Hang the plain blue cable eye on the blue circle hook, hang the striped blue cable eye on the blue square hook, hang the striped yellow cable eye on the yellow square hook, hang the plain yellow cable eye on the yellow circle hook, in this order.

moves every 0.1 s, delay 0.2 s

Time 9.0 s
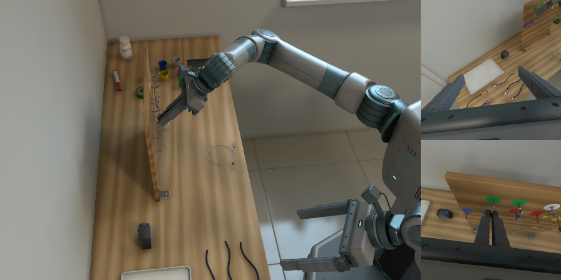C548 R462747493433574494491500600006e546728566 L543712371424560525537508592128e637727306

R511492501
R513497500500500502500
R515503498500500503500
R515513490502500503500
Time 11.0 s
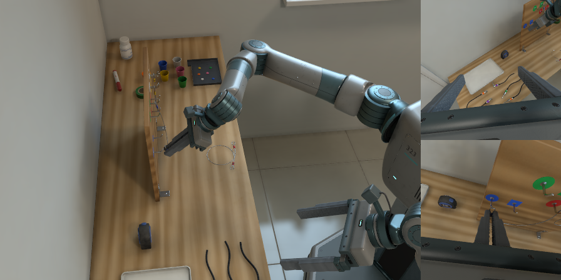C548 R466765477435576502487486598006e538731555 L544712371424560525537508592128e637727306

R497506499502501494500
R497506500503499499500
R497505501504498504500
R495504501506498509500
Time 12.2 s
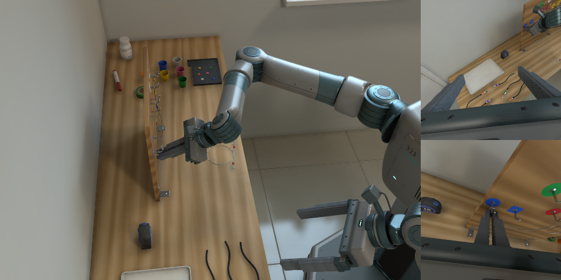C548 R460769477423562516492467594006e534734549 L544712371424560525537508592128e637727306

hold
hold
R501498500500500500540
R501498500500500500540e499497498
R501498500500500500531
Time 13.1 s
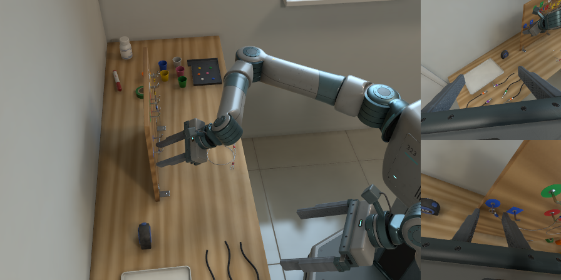C548 R459769477422561516493466594054e534733548 L544712371424560525537508592128e637727306

R513499501
R523498505499499501500
R532495511497499501500
R531486521494499502496
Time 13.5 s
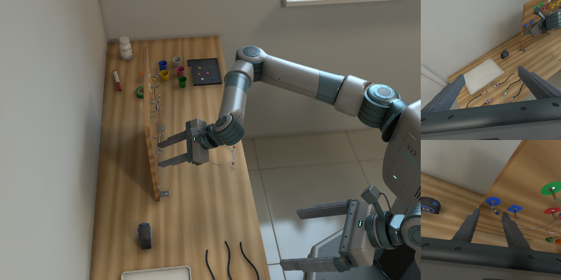C548 R462769478422561516493466594054e535734550 L543712371424560525537508592128e637727306

R521474534489498503500
R508464544485498504486
R497458550483497505500
R491456551483497505490
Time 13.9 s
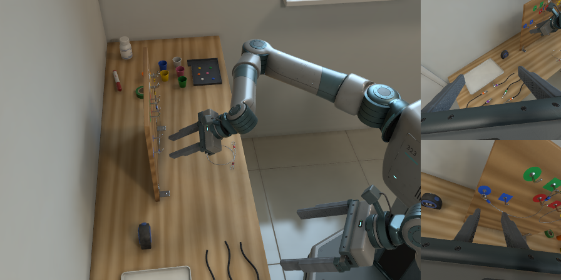C548 R470765485420560510492473596040e540733558 L544712371424560525537508592128e637727306

R488457549483497505500
R489462542485498505496
R492470533488498504500
R495479522492499503500
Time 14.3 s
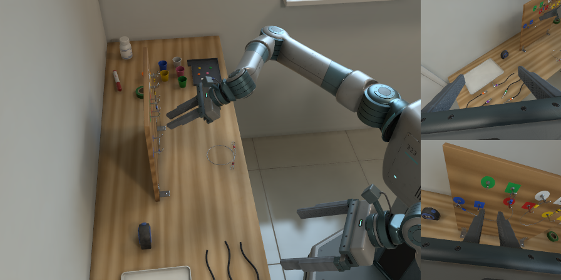C548 R466752501417556496490491599026e555732577 L544712371424560525537508592128e637727306

R498488512496499502500
hold
hold
R501498500
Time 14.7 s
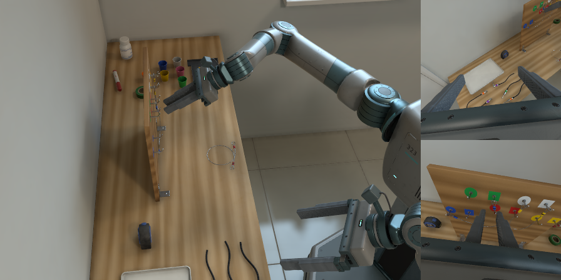C548 R464746508416553490488500599026e563732584 L544712371424560525537508592128e637727306

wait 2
R500498500504500501500
R497497500509500503496
R494497500516500504500
R491498500519500505500
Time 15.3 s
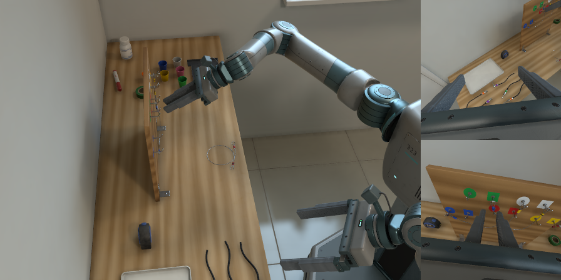C548 R464745508416553491488499599026e564732585 L544712371424560525537508592128e637727306

R488500500518499504500
R485503501514500504500
R485505501
R487506501
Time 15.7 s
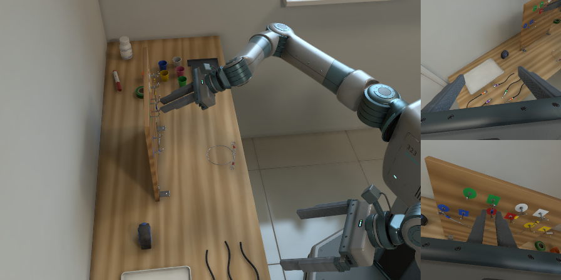C548 R461745508413550499488481597022e559732581 L543712371424560525537508592128e637727306

R491503500
hold
hold
R501499500500500500478
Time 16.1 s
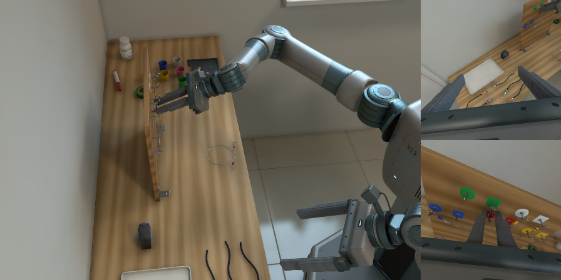C548 R456747509412548503489474596022e557733579 L543712371424560525537508592128e637727306

hold
hold
hold
hold
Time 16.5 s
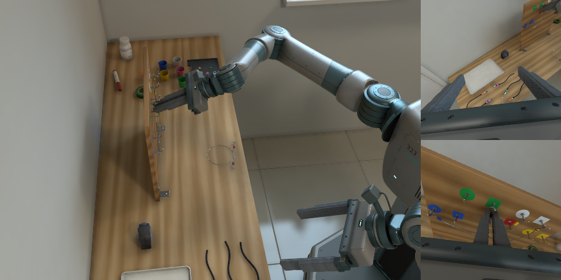C548 R456747509412548503489474596007e557733579 L544712371424560525537508592128e637727306

hold
R502497501505497500500
R503497502510495499500
R503496502512493495500
R504495502511493490500
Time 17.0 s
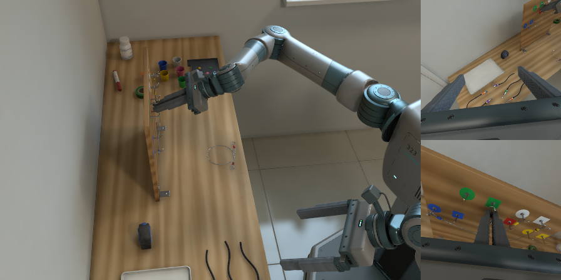C548 R456747509412548503488473595006e557733579 L544712371424560525537508592128e637727306

R505495500507494487500
R506496499503495486500
R506497499501496486500
R506497499500497486500e492491491
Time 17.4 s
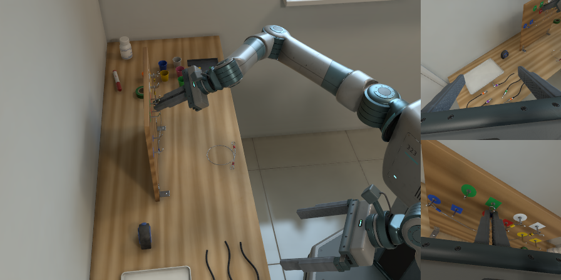C548 R456747510416555503478463590006e556732578 L544712371424560525537508592128e637727306

R508497499501498485500
R510497500501499484500
R510495500499500487500
R509494499495502492500
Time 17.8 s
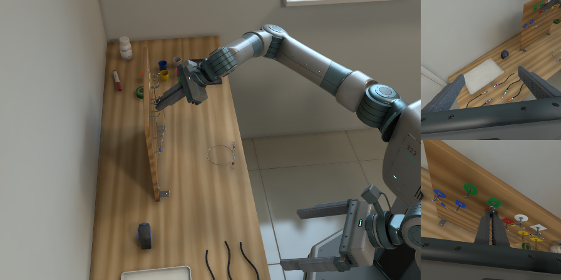C548 R458746510428569500469467589006e552729574 L544712371424560525537508592128e637727306

R507492500493503498500
R507491500491503501500
R508490500490503502500
R511492500490503503500
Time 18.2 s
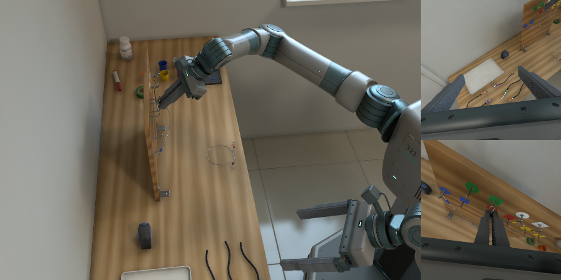C548 R460745509434575499467473591006e552728573 L543712371424560525537508592128e637727306

R514496502492502503500
R518501504495502504500
R520511497494502503500
R519521486491502503500
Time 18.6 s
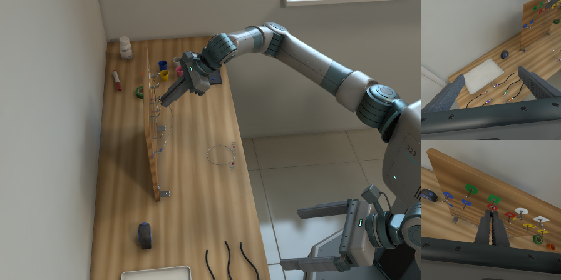C548 R463743510432573493471482594006e555729577 L544712371424560525537508592128e637727306

R513531470488503501500
R507536459485504500500
R500538454485504498500
R496536457487503497500
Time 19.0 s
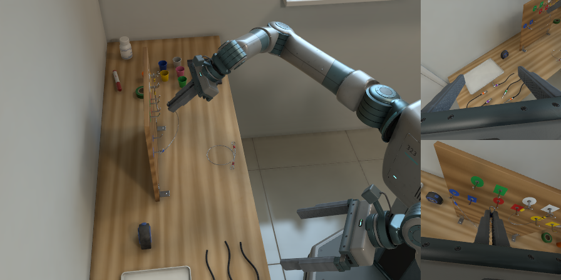C548 R468749507429570489474489596006e560731581 L544712371424560525537508592128e637727306

R492529468491502496500
R490521479
R492512489498501498500
hold
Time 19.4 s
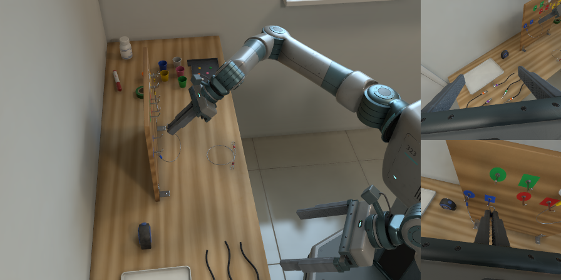C548 R467760493431570481478504597006e556733577 L543712371424560525537508592128e637727306

hold
hold
hold
R499500499500498499500
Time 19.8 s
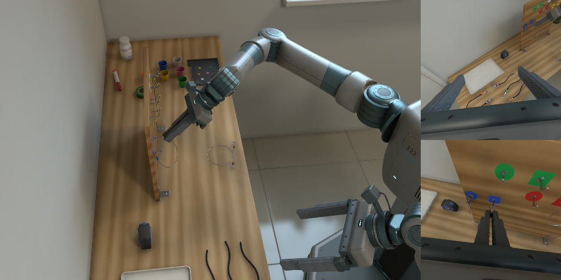C548 R465764491432571481479506598006e553733575 L544712371424560525537508592128e637727306

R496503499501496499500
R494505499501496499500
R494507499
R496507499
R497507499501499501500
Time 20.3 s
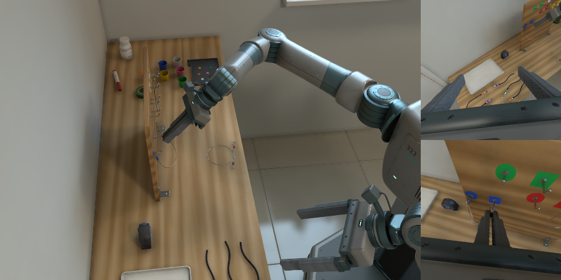C548 R463765490434572479476506597006e553734575 L544712371424560525537508592128e637727306

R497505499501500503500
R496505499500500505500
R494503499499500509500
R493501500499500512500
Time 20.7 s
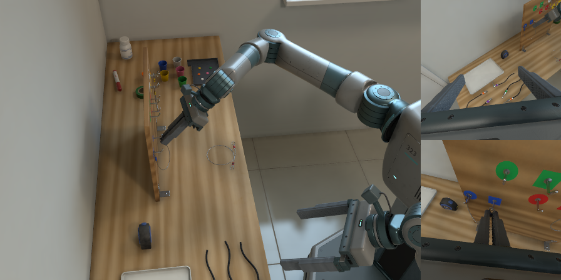C548 R461768490433571479475504597006e553734575 L544712371424560525537508592128e637727306

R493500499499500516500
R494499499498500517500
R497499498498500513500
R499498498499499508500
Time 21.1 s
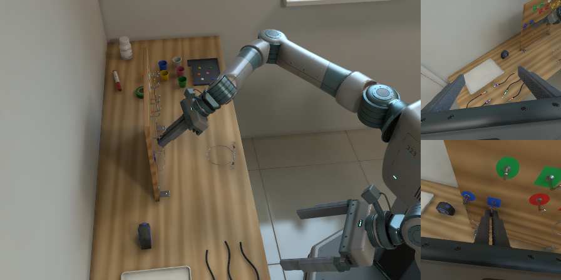C548 R459769490425563479475503597006e554736576 L544712371424560525537508592128e637727306

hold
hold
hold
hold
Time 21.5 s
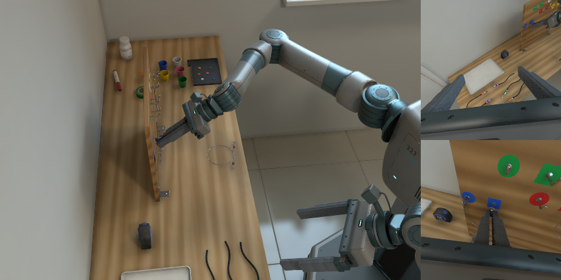C548 R458769490419554477474501597006e556737578 L544712371424560525537508592128e637727306

R501499500500500500525
hold
hold
R502498500
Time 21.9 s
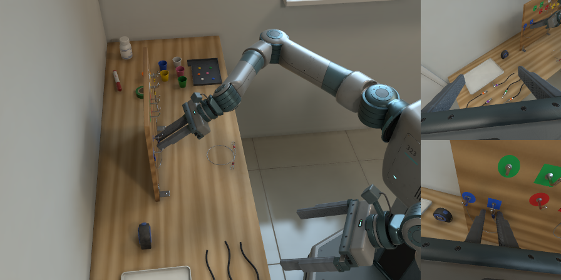C548 R458769490419554477474501596031e556737578 L544712371424560525537508592128e637727306

R505498500
R512499501
R521499504
R531498508500501500500
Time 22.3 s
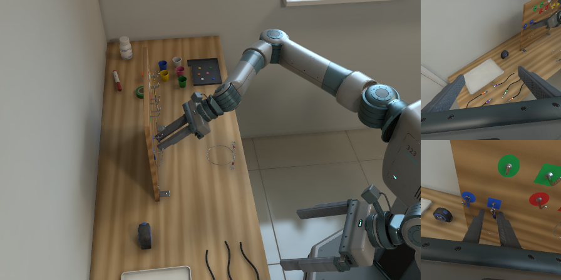C548 R458769490419554477474501596031e556737578 L543712371424560525537508592128e637727306

R531493520500502500500
R523485535500503500500
R511477549500504500500
R502473557500504500500
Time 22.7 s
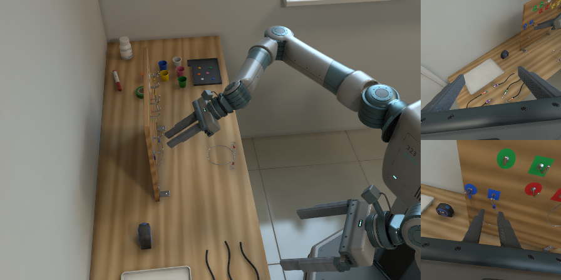C548 R466768494418553478475501597031e561736582 L544712371424560525537508592128e637727306

R496471560501505500497e532497522
R492470560501505500500e528499518
R490470560500505501500e524501515
R489470560500505501500e521500512
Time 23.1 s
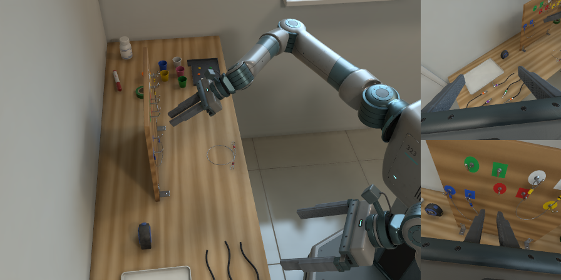C548 R467760512417554482479501598028e572734590 L544712371424560525537508592128e637727306

R489471559500505501500e518501510
R490472556501505501500
R492476548501504500497
R494481537500504500500
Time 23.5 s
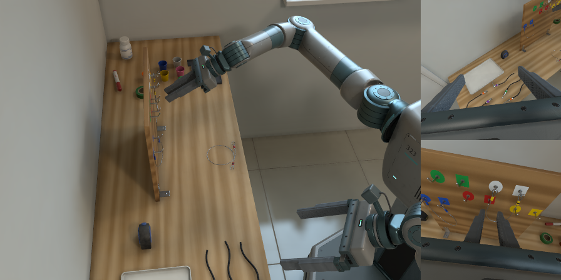C548 R462750533416553487485500599028e581734596 L544712371424560525537508592128e637727306

R496487524
hold
hold
hold
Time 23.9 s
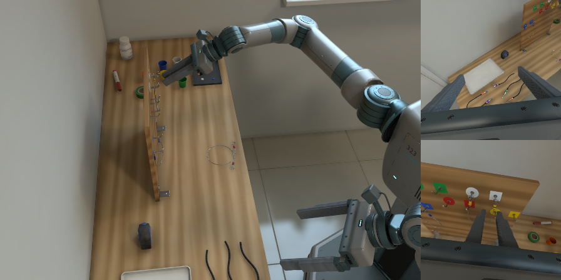C548 R460746542416553490488501599025e583734597 L544712371424560525537508592128e637727306

hold
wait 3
R494499500501500503496
R487501500501501505495
R483503500501501505500
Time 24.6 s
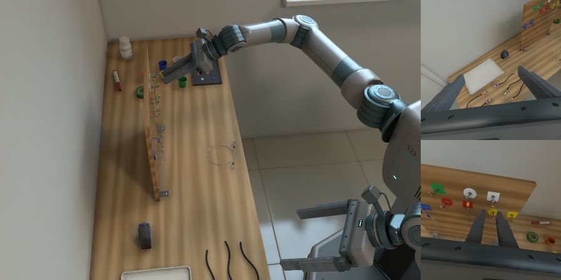C548 R460745543416553490489500599025e583734597 L544712371424560525537508592128e637727306

R482506499501501504500
R484507498
R486506498
R491503499
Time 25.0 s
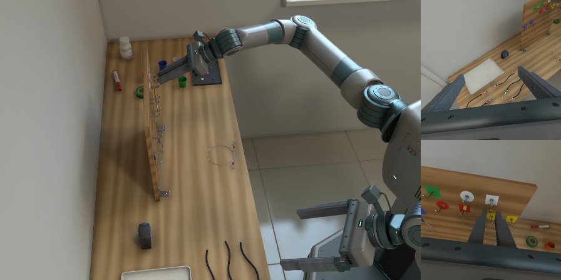C548 R454747543413549492490499599020e581734595 L543712371424560525537508592128e637727306

hold
hold
R501499500500500500479
hold
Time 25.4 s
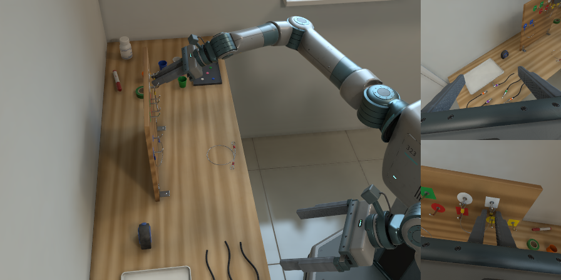C548 R451749543413549492490498599020e579734594 L543712371424560525537508592128e637727306

hold
hold
hold
hold
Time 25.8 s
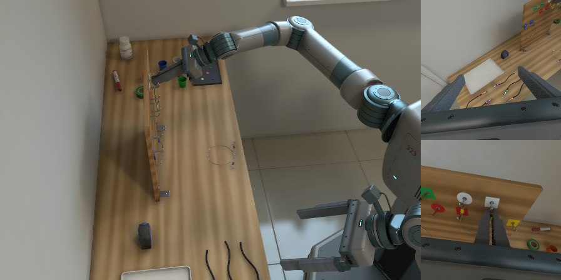C548 R451749543413549492490498599006e579734594 L544712371424560525537508592128e637727306

R504497499500499494500
R507496499500498488500
R509496498500497483500
R511496498500496481500
R512496498500495482500
R511495498500495484500
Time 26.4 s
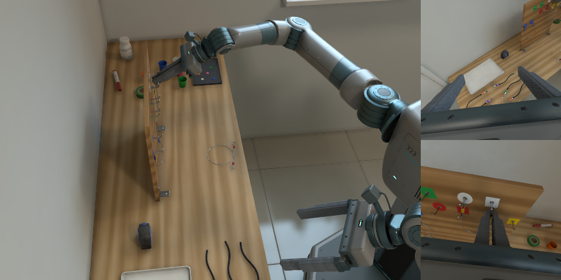C548 R452748543418557491488500599006e576734593 L544712371424560525537508592128e637727306

R510494499500496489500
R508491500
R507490500
R507489500
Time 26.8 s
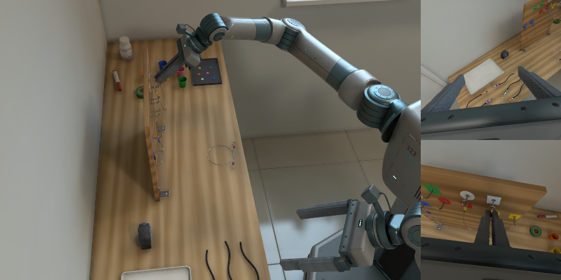C548 R455747543432572486483502599006e570733589 L543712371424560525537508592128e637727306

R509490500
R511491500
R515495499500501501500
R517499498500500502500
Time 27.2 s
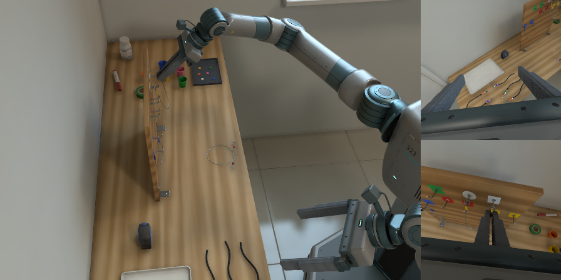C548 R457745543432572486482502598006e570732589 L544712371424560525537508592128e637727306

R519507504498501503500
R517515513496501502500
R509523526493502501500
R499527536492502500500e524506513
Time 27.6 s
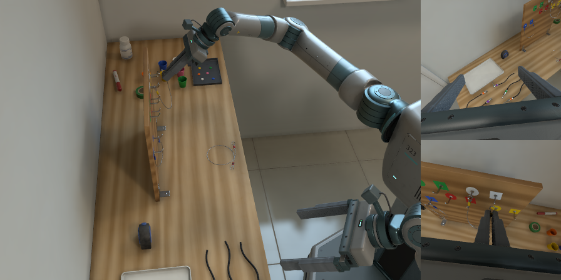C548 R462744543431571487483502599006e574733592 L544712371424560525537508592128e637727306

R490528539492502499500e516505509
R486526536492502498500e506505504
R485521525494502497500
R486515516
